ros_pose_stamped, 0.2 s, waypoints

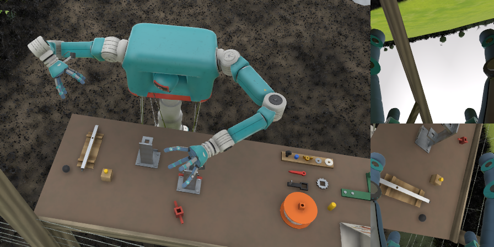R 253 -412 1167, 38 63 -68, 92 -35 19, 126, tips 0 -73 123, 72 0 123, 0 72 123, -72 0 123. L 630 75 1226, 60 -80 -5, 65 52 -55, 126, tips 0 73 123, 73 0 123, 0 -73 123, -73 0 123. Base. Camera 1269 95 2458, -56 0 -83, -8 100 5
right_pose: {position: {x: 0.2531, y: -0.4116, z: 1.1665}, orientation: {x: -0.732, y: -0.552, z: -0.371, w: 0.151}}
right_gripper: {position: 0.1261}
right_thumb: {thumb_x: 0.0000, thumb_y: -0.0725, thumb_z: 0.1232}
right_index: {index_x: 0.0724, index_y: 0.0000, index_z: 0.1233}
right_middle: {middle_x: 0.0000, middle_y: 0.0724, middle_z: 0.1233}
right_ring: {ring_x: -0.0724, ring_y: 0.0000, ring_z: 0.1233}
left_pose: {position: {x: 0.6301, y: 0.0749, z: 1.2260}, orientation: {x: 0.127, y: 0.715, z: -0.471, w: 0.501}}
left_gripper: {position: 0.1261}
left_thumb: {thumb_x: 0.0000, thumb_y: 0.0727, thumb_z: 0.1231}
left_index: {index_x: 0.0728, index_y: 0.0000, index_z: 0.1231}
left_middle: {middle_x: 0.0000, middle_y: -0.0728, middle_z: 0.1231}
left_ring: {ring_x: -0.0728, ring_y: 0.0000, ring_z: 0.1231}
base: {forward: 0.0000, left: 0.0000, turn_left: 0.000}

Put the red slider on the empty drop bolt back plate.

right_pose: {position: {x: 0.2530, y: -0.4112, z: 1.1667}, orientation: {x: -0.731, y: -0.552, z: -0.371, w: 0.151}}
left_pose: {position: {x: 0.6322, y: 0.0773, z: 1.2264}, orientation: {x: 0.114, y: 0.722, z: -0.478, w: 0.486}}
